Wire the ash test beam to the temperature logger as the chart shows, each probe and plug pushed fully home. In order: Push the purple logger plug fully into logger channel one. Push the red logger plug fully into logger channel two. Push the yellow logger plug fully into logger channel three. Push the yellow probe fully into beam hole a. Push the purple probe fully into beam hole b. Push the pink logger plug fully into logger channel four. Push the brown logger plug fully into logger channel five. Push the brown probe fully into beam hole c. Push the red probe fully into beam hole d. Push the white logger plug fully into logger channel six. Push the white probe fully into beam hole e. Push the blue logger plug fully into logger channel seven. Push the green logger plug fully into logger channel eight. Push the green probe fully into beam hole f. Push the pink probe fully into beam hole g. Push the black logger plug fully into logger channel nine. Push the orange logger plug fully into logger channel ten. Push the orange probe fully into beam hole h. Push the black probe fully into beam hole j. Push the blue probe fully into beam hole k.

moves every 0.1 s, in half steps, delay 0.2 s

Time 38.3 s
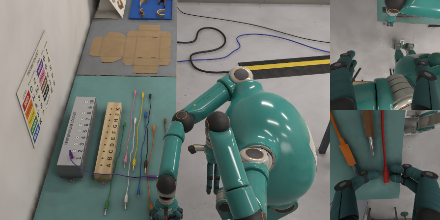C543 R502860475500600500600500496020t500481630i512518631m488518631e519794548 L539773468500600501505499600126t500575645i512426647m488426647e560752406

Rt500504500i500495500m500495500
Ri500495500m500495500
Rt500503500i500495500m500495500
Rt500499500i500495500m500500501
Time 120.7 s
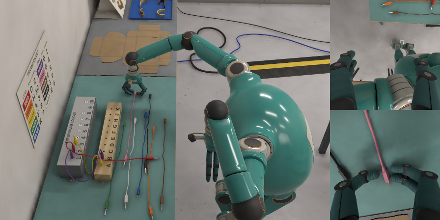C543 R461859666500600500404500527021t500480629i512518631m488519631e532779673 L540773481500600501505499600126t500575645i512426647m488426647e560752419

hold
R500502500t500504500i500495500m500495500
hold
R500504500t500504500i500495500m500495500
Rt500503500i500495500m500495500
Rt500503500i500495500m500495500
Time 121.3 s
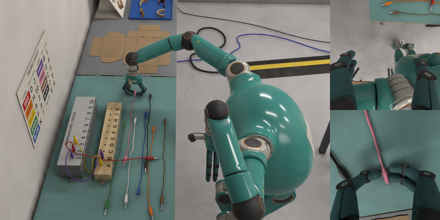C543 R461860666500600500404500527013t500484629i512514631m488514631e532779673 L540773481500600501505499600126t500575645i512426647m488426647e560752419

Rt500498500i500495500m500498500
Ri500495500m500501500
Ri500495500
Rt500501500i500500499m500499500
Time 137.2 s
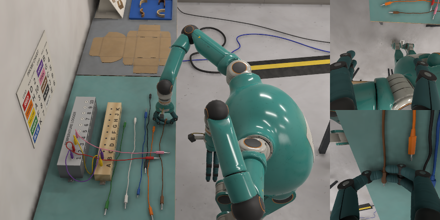C543 R501858612500600500401500514006t500487629i512509630m488510631e533769672 L540773481500600501505499600126t500575645i512426647m488426647e560752419

R503422513
R524420527
R549426545
R569440556
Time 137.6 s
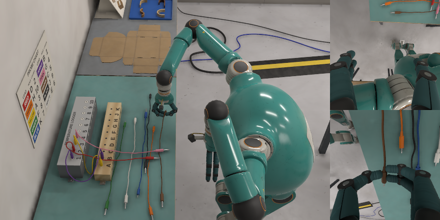C543 R502842615500600500401500515006t500487629i512509630m488510631e540761675 L540773480500600501505499600126t500575645i512426647m488426647e561752419

R570448552
R551448537
R511444505t500503499i500498499m500497499
R472440473498502500500i500498499
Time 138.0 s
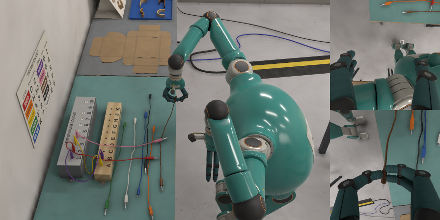C543 R516829625499600500401499514004t500487629i512508630m488509630e560757684 L540773481500600501505499600126t500575645i512426647m488426647e561752418

R441436447495502505500t500504498i500498499m500496498
R424436432489502512500t500505498i500497499m500495498e439476465
R419434427476506523500e465478475
R418436429464508530500t500506497i500498499m500494497
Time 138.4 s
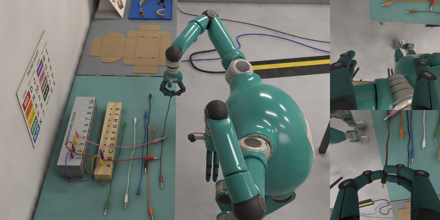C543 R505816615495600496401496516002t500488629i512506629m488509631e551753679 L540773481500600501505499600126t500575645i512426647m488426647e560752419

R415444434452512536500i500498499m500492496
R409458441446514534500t500506496i500498499
R400480455443518530500t500507496i500497499m500491496
R390504469442522525500
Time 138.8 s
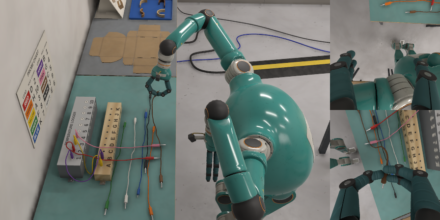C543 R486803600471589466406480528000t500489629i512504628m488509631e550753678 L540773481500600501505499600126t500575645i512426647m488426647e560752419

R381522479441526521500t500508495m500490495e481534502
R376532484442528519500t500508495i500498499m500489494e466538494
R373540488444528519500e454546487
R375544488447528522500t500509494i500497499m500488493e447562481
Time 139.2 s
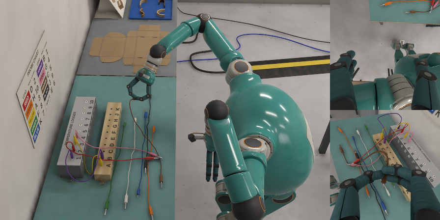C543 R460805594450563441416483552000t500490629i512501627m488510631e545760678 L540773481500600501505499600126t500575645i512426647m488426647e560752419

R376542486451528525500e436564468
R380542485455526526500t500510494m500487493e429560454
R388542479460524527500e426560441
R395542475465522524500t500511493i500497498m500486492e428572431
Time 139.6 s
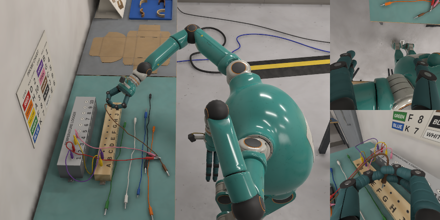C543 R433813590430529435430493572000t500490629i512500627m488510631e531773671 L540773481500600501505499600126t500575645i512426647m488426647e560752419

R406538465472518522500t500512492i500496498m500485491
R420536458479516518500
R434534459487512511500m500484491
R447530464494506507500
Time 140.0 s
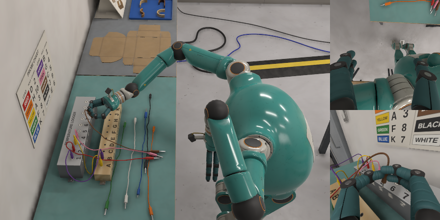C543 R412820583419504441441499581000t500491629i512500627m488510632e517788656 L540773481500600501505499600126t500575645i512426647m488426647e560752419

R461524474t500513491i500495497m500482490
R476518482
R487508493500502500500t500515490i500494496m500481489
hold
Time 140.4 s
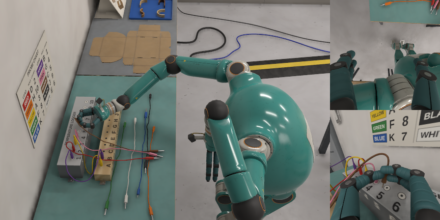C543 R403824577418500443443500582000t500490629i512499627m488510632e511795644 L540773481500600501505499600126t500575645i512426647m488426647e560752419

Rt500516489m500481487
hold
Rt500516488i500493495m500480486
hold
Rt500517487i500492494m500479485
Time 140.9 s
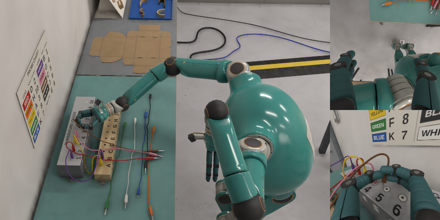C543 R402825576417500444444500583000t500491630i512499628m488510633e511795643 L540773481500600501505499600126t500575645i512426647m488426647e560752419

Rt500518487i500492494m500478485
hold
R500500500505500505500t500519486i500491493m500477484
R498500500510500509500
R499502498512500511500t500519485i500490492m500476483
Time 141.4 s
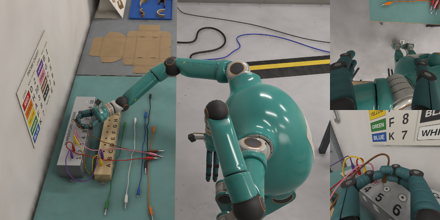C543 R402825576417500444444499583000t500491630i512498628m488510633e511796643 L540773481500600501505499600126t500575645i512426647m488426647e560752419

R500502498512500511500
R502504499512500511500
R500502500512500511500
R500504500512500511500
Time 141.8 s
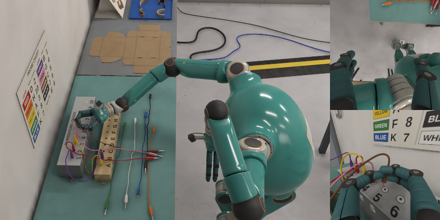C543 R402825576417499444444487582000t500491630i512498628m488510633e511796643 L540773480500600501505499600126t500575645i512426647m488426647e560752419

R500504500510500509500
R500504500509500506500
R500504500505500505500
R500504500
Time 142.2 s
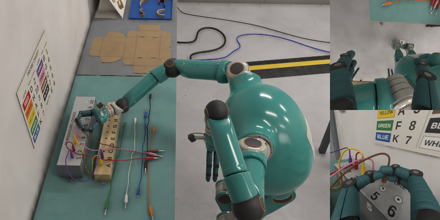C543 R402826576417498444446476581000t500491630i512498628m488510633e510797642 L540773481500600501505499600126t500575645i512426647m488426647e560752419

R500508500
R500514500
R500520500
R500514500
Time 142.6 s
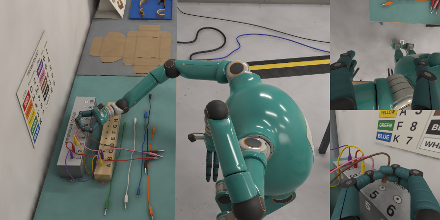C543 R402827576418497444446474580000t500491630i512498628m488510633e510798641 L540773481500600501505499600126t500575645i512426647m488426647e560752419

Rt500519485m500475482
R502512500
hold
hold
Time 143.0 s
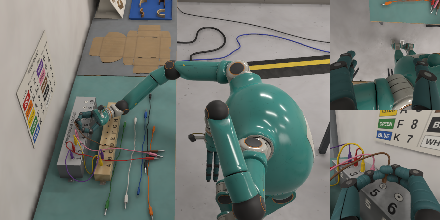C543 R402828576418496444446474580000t500491630i512498628m488510633e510799641 L540773480500600501505499600126t500575645i512426647m488426647e560752419

hold
R502514500
R501516502
R501518502
R502518500
R502518500
